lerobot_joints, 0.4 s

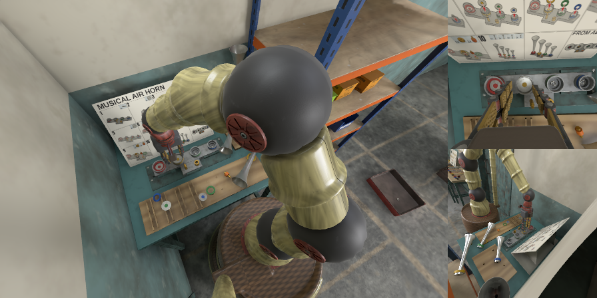R joints -28 -4 32 108 -5 37 28, 466 214 85, 14 1 -99, 7 -100 0, 49. Torso joints 99. Camera 38 167 774, 47 -20 -86, -39 -92 0
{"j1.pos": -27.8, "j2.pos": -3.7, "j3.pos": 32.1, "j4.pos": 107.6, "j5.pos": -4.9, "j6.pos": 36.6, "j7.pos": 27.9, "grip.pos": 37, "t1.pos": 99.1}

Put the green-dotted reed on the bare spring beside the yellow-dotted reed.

{"j1.pos": -37.5, "j2.pos": -7.8, "j3.pos": 31.9, "j4.pos": 111.8, "j5.pos": -3.3, "j6.pos": 40.1, "j7.pos": 36.3, "grip.pos": 36, "t1.pos": 99.0}
